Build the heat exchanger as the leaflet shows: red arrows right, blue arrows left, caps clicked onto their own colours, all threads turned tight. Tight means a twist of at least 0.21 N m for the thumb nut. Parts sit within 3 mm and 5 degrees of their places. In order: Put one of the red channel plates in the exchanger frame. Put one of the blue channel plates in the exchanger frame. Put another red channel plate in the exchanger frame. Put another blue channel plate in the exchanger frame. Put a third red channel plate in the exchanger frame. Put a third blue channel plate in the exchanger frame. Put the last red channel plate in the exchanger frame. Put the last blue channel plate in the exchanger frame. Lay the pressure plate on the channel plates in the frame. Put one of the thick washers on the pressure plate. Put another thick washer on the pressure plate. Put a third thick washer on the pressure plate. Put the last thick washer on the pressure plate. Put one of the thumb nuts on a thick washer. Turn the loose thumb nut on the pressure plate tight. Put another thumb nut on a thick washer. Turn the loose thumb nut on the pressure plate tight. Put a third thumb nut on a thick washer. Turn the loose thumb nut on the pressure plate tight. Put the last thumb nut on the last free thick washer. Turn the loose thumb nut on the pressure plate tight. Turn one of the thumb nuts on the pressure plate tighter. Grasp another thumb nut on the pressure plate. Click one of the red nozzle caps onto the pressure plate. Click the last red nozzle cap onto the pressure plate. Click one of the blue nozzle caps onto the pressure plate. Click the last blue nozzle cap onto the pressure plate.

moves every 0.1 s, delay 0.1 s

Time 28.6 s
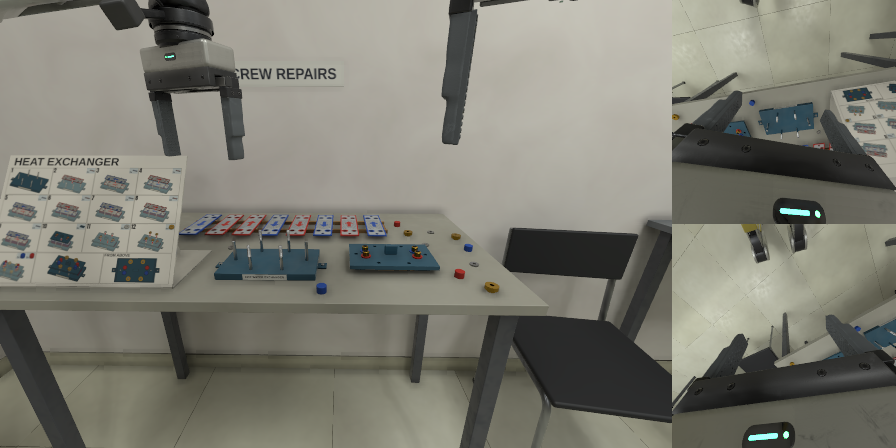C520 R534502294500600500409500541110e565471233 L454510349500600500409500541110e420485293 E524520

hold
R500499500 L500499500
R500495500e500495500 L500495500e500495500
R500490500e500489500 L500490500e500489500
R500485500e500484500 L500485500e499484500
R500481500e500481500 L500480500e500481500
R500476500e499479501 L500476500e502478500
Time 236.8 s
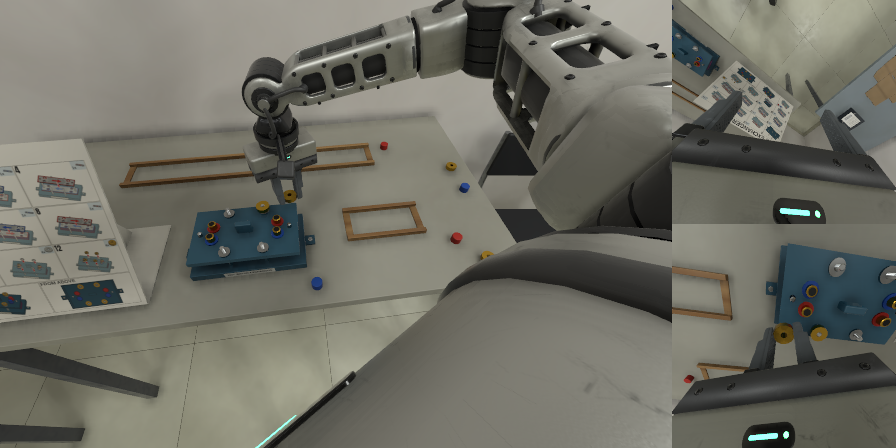C552 R472599339501600501416501445025e542525337 L369495248500600500419500441110e401471192 E464552

R453501462500458501500e452502494
R456502464500460501500e454503490
R465504470499467500500
R474506479500477500500
R486507489500487501500
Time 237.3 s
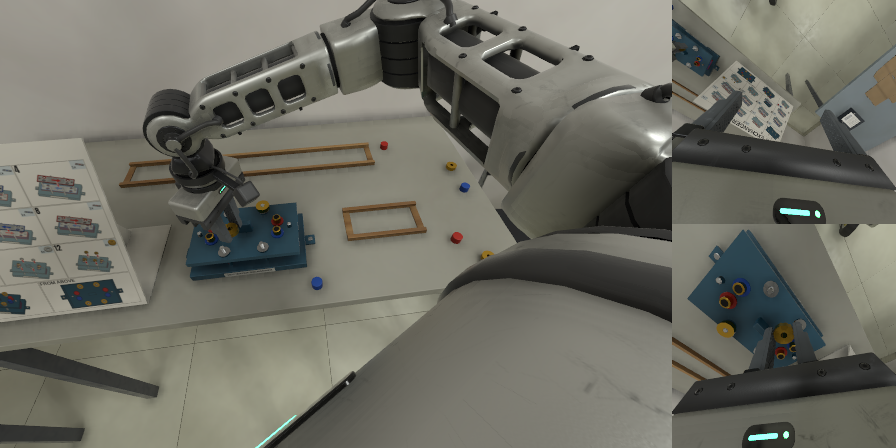C552 R449600320500600500476500403025e517526333 L369495248500600500419500441110e402471192 E464552

R495506496
R499503499500499500500
hold
R500501500
R500500500500500500500
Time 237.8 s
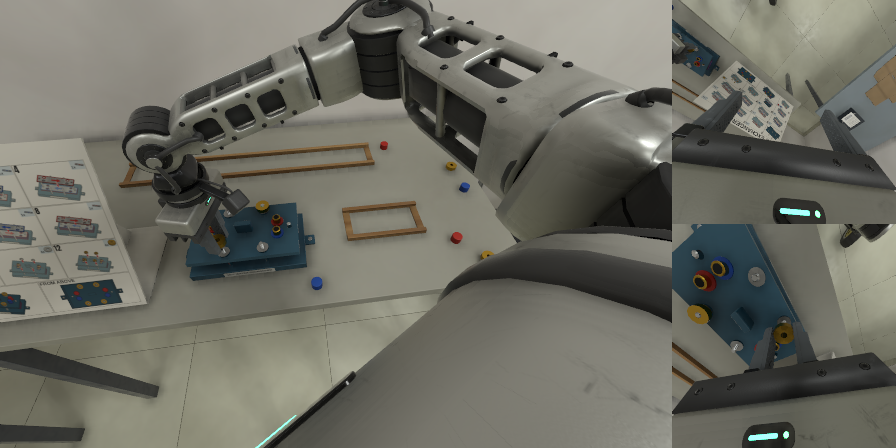C552 R445602317500600500488500401025e513528332 L369495248500600500419500441110e401471192 E464552

hold
hold
R500500500
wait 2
R500501500
R500503500
R500506500
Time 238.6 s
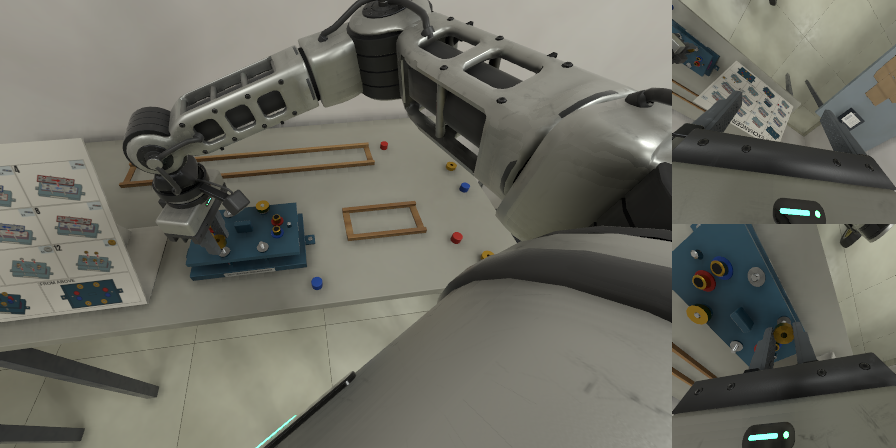C552 R445603317500600500488500401025e513528332 L369495248500600500419500441110e401471192 E464552

R500508500
R500509500
R500508500
R500506500
R500503500
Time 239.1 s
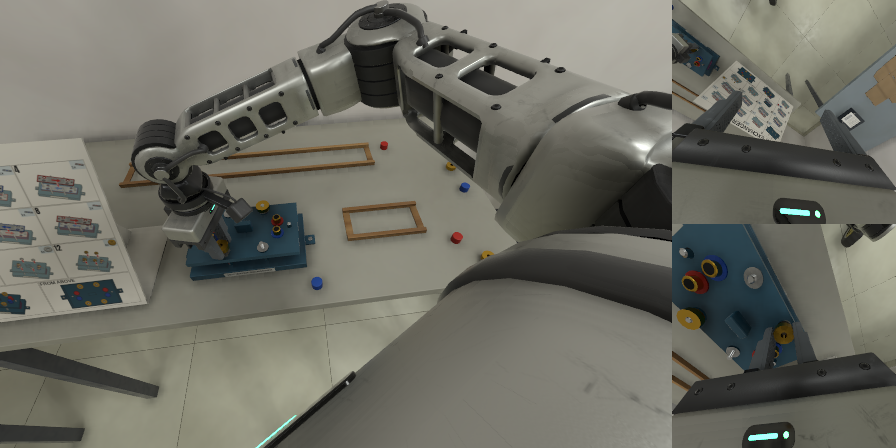C552 R445607317500600500488500401025e512530331 L369495248500600500419500441110e401471192 E464552

R500501500
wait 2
R500501500500523500500
R500501500500547500500
R500501500500558500500
R500501500500559500500
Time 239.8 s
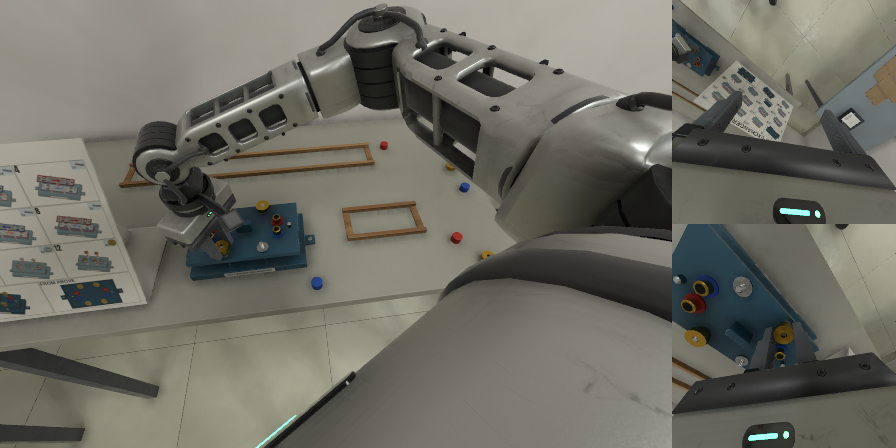C552 R445607317500600500456500410025e512531331 L369495248500600500419500441110e401471192 E464552

R500501500500558500500
R500501500500558500500
R500501500500558500500e500499500
R500501500500558500500
R500501500500559500500
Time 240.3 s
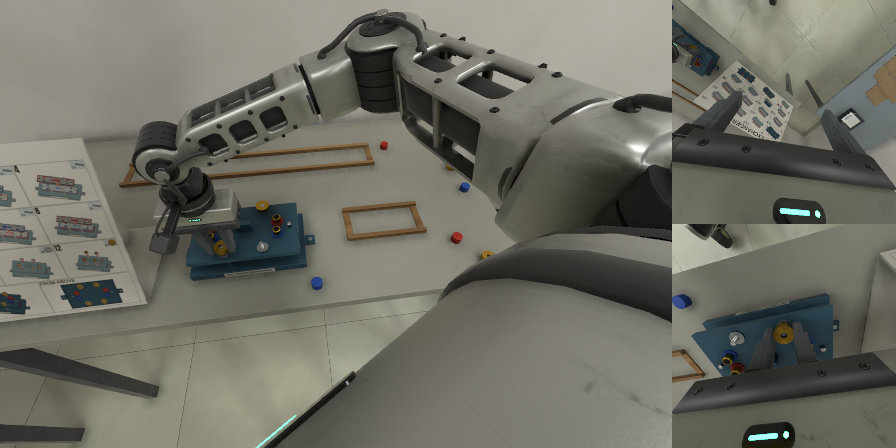C552 R445607317500600500400500496025e512532331 L369495248500600500419500441110e401471192 E464552

R499501500500559500500
R499501500500558500500
R499501500500558500500
R499501500500558500500
R499501500500558500500
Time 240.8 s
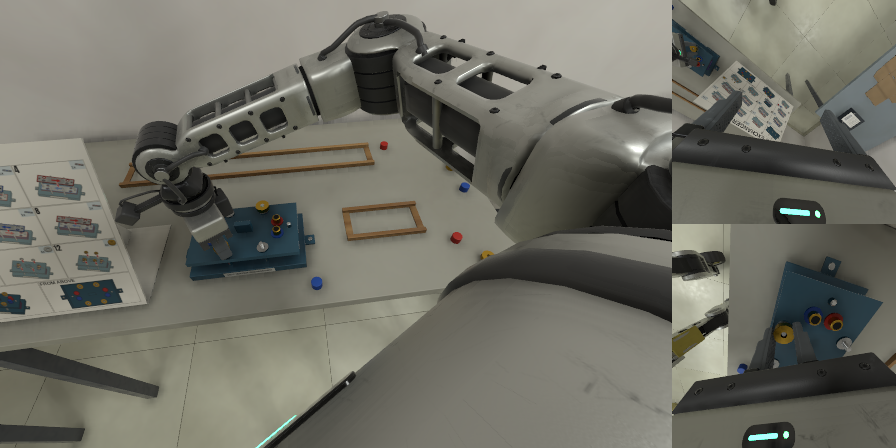C552 R445607317500600500449500586025e512533331 L369495248500600500419500441110e401471192 E464552

R499501500500559500500e500499500
R499501500500559500500
R499501500500558500500
R499501500500558500500
R499501501500558500500
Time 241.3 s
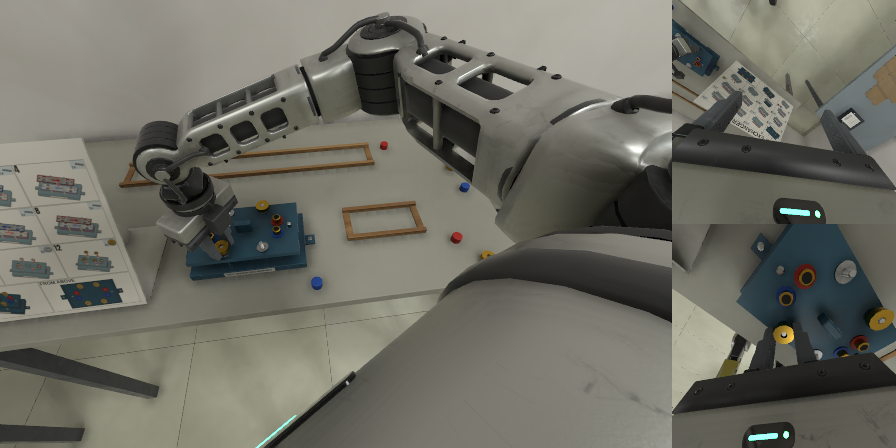C552 R445607317500600500551500586025e513533331 L369495248500600500419500441110e401471192 E464552

R499501501500558500500
R500501501500559500500
R500501501500559500500
R500501501500558500500
R500501501500558500500
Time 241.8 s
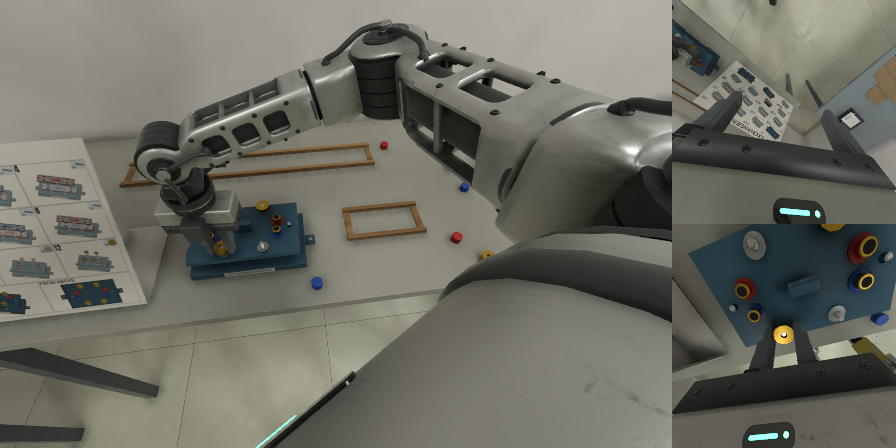C552 R445607317500600500600500496025e513535331 L369495248500600500419500441110e401471192 E464552

R500501501500559500500e500500500
R500501500500555500500
R500501500500534500500
R500501500500513500500
hold
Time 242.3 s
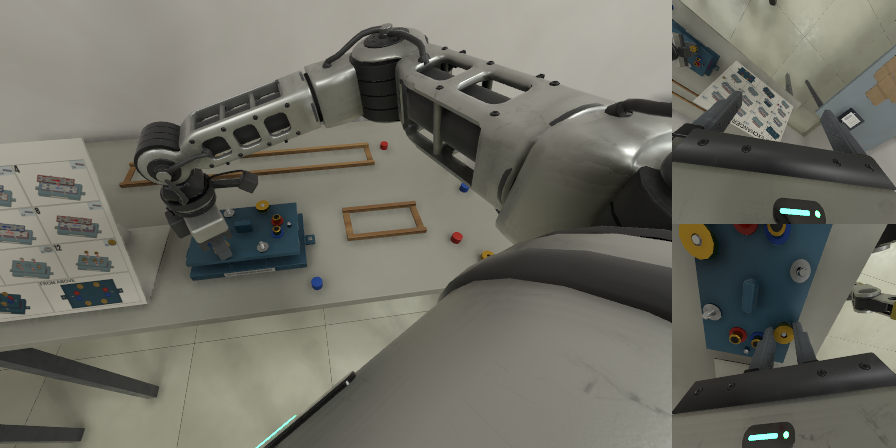C552 R445608317500600500556500417025e514536331 L369495248500600500419500441110e401471192 E464552

hold
R500501500500475500512
R500500500500451500500
R500500500500440500500
R499500500500440500500
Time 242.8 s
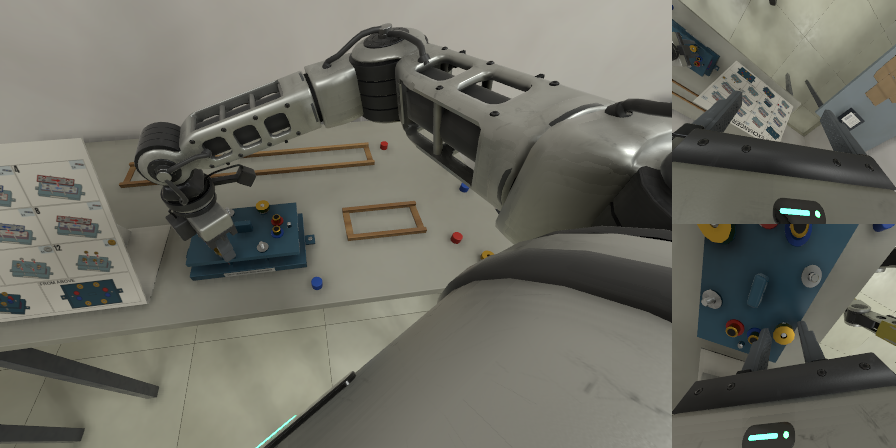C552 R445608317500600500579500439037e514536331 L369495248500600500419500441110e401471192 E464552

R500500500500440500500
R500500500500440500500
R500500500500440500500
R499500500500440500500
R500499500500441500500e498493500
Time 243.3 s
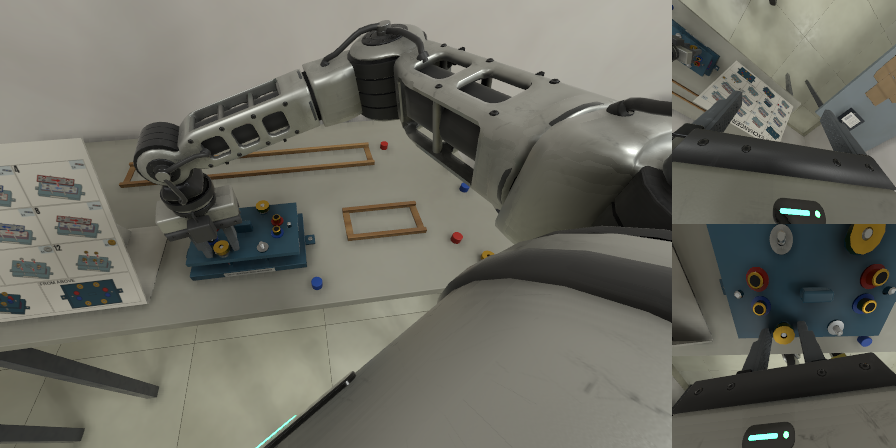C552 R445608317500600500590500544037e513535331 L369495248500600500419500441110e401471192 E464552

R500499500500441500500
R500500500500440500500
R500501500500440500500
R500500501500440501500
R500500500500440500500
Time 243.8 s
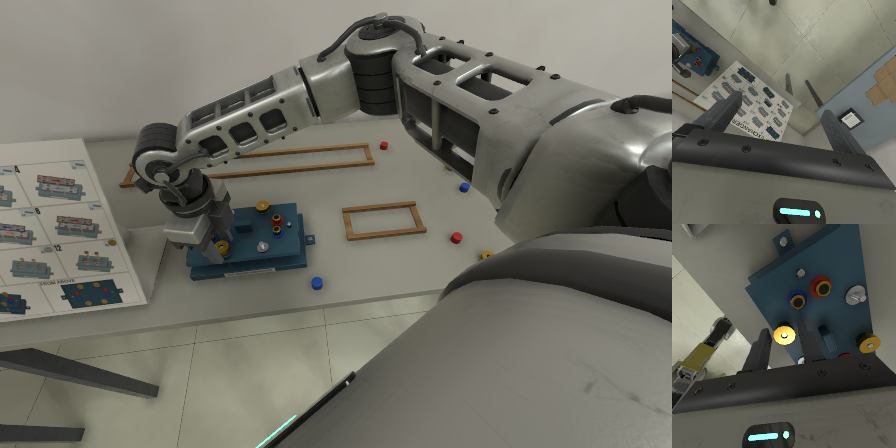C552 R445608317501600500502500600037e512533331 L369495248500600500419500441110e401471192 E464552

R500500500500440500500
R500500500500440500500
R500500501500441500500
R500500500500441500500
R500500500500440500500
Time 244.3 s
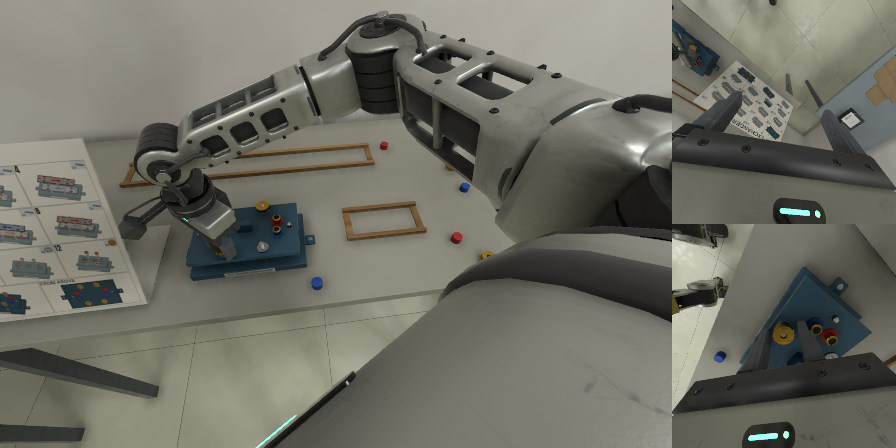C552 R445608317500600500411500547037e513533331 L369495248500600500419500441110e401471192 E464552

R500500500500440500500
R500500500500440500500
R500500500500440499500
R500500500500440499500
R500500500500449500463e499496500
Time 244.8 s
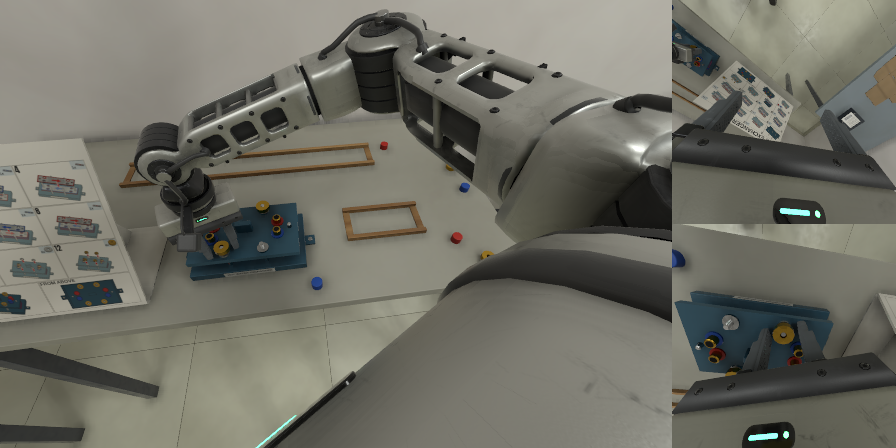C552 R445608317500600500419500442037e512532331 L369495248500600500419500441110e401471192 E464552

R500500500500490500500
R500500500500533500500
R500500500500555500500
R500500500500560500500
R500500500500560500500
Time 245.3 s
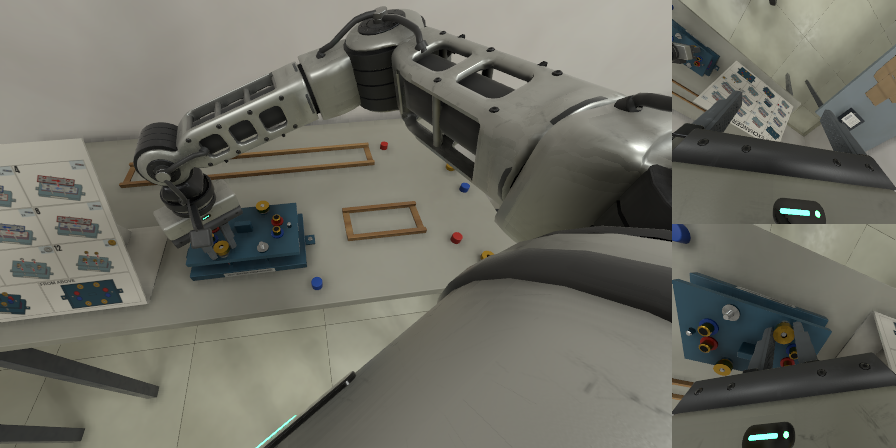C552 R445608317500600500417500444027e512532331 L369495248500600500419500441110e401471192 E464552

R500500500500560500500
R500500500500560500500
R500500500500560500500e499498500
R499500500500560500500
R499500500500559500500
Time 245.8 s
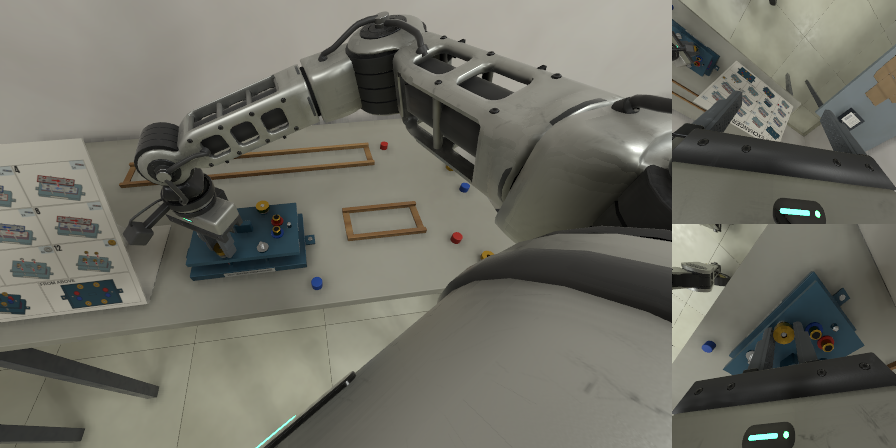C552 R445608317500600500413500549027e513532331 L369495248500600500419500441110e401471192 E464552

R499500500500559500500
R499500500500560500500
R499500500500560500500
R499500500500560500500
R499500500500560500500
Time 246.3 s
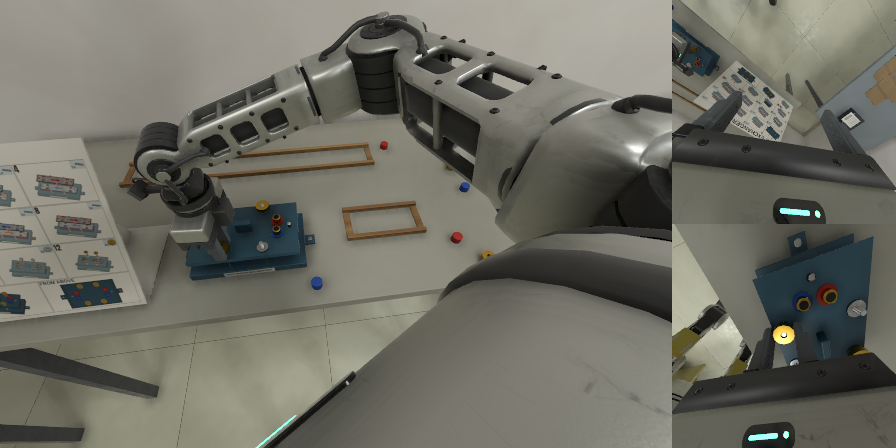C552 R445608317500600500504500600027e513533331 L369494248500600500419500441110e401471192 E464552

R499500500500560500500
R499500500500560500500
R499500501500560500500
R499500501500560500500e500499500
R499500501500560500500
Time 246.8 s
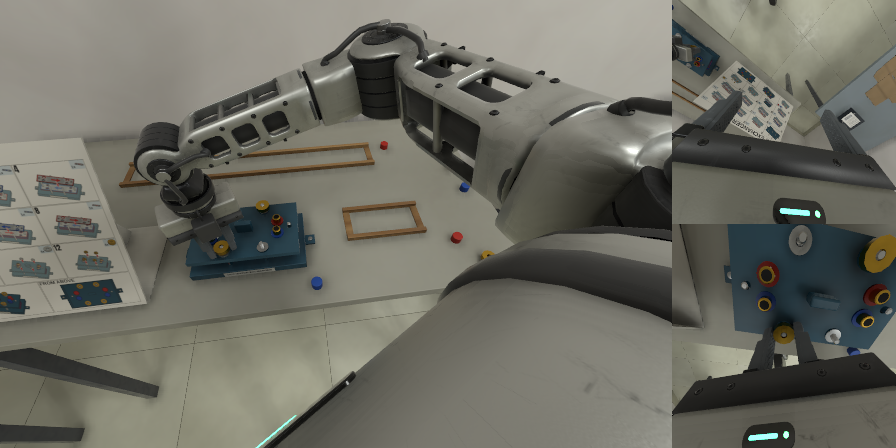C552 R445608317500600500591500541027e513535331 L369495248500600500419500441110e401471192 E464552

R499500501501560500500
R500500501500560500500
R500500501500560500500
R500500501500556500500
R500500501500535500500
